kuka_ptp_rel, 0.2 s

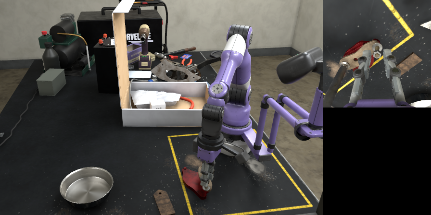R joints -56 17 110 0 53 98, 168 254 80, 0 0 -100, 66 75 0, 21. Camera 385 883 658, -12 -87 -48, -99 14 0

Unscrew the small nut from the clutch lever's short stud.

PTP_REL {A1 0.03, A2 -0.01, A3 0.02, A4 -0.04, A5 -0.03, A6 25.71}
